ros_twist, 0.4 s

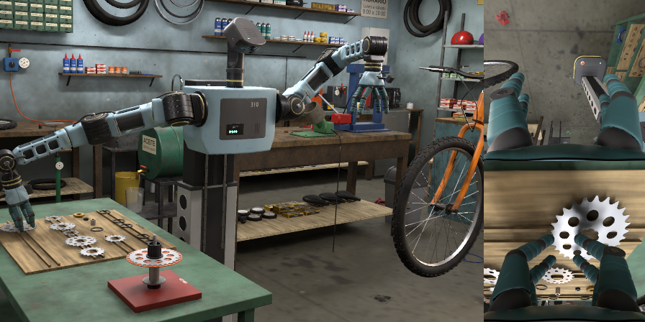R -154 -675 37, 0 24 -97, -100 -1 0, 27, tips 19 -22 131, 19 22 131, -19 22 131, -19 -22 131. L 351 368 445, 0 0 -100, 0 -100 0, 112, tips 19 66 131, 19 -66 131, -19 -66 131, -19 66 131. Base. Camera 1721 -1132 595, -81 57 -17, 57 82 4

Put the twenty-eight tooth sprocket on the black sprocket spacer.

right_twist: {linear: {x: 0.000, y: 0.000, z: 0.001}, angular: {x: 0.00, y: 0.00, z: 0.00}}
right_gripper: {position: 0.018}
right_thumb: {thumb_x: 0.000, thumb_y: 0.012, thumb_z: 0.000}
right_index: {index_x: 0.000, index_y: -0.012, index_z: 0.000}
right_middle: {middle_x: 0.000, middle_y: -0.012, middle_z: -0.001}
right_ring: {ring_x: 0.000, ring_y: 0.014, ring_z: -0.001}
left_twist: {linear: {x: 0.000, y: 0.000, z: 0.000}, angular: {x: 0.00, y: 0.00, z: 0.00}}
left_gripper: {position: 0.112}
left_thumb: {thumb_x: 0.000, thumb_y: 0.000, thumb_z: 0.000}
left_index: {index_x: 0.000, index_y: 0.000, index_z: 0.000}
left_middle: {middle_x: 0.000, middle_y: 0.000, middle_z: 0.000}
left_ring: {ring_x: 0.000, ring_y: 0.000, ring_z: 0.000}
cmd_vel: {linear: {x: 0.000, y: 0.000}, angular: {z: 0.000}}
